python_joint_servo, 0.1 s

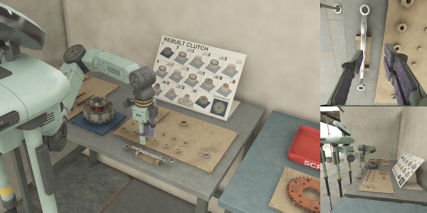R joints -34 108 67 129 65 94 159, 505 -202 75, 5 -3 -100, 98 19 4, 40. Torso joints 585. Base. Camera -301 -855 856, 68 50 -53, 61 -79 3
arm.servo_j([-0.596, 1.885, 1.169, 2.253, 1.129, 1.642, 2.782])
arm.gripper.move(0.040)
torso.move(0.585)
base.move(0.000, 0.000, 0.000)

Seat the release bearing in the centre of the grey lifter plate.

arm.servo_j([-0.421, 1.876, 1.262, 2.054, 1.158, 1.686, 2.747])
